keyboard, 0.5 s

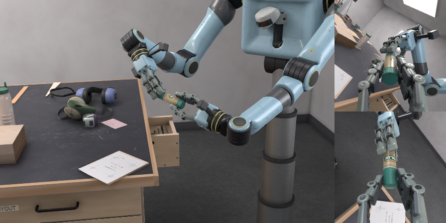R -33 427 1323, 41 65 -64, -49 -43 -76, 28. L 19 438 1281, -77 -20 60, 56 -67 49, 26. Camera 685, -1 34 94, 100 2 0

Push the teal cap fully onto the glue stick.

R> x27 L> z25
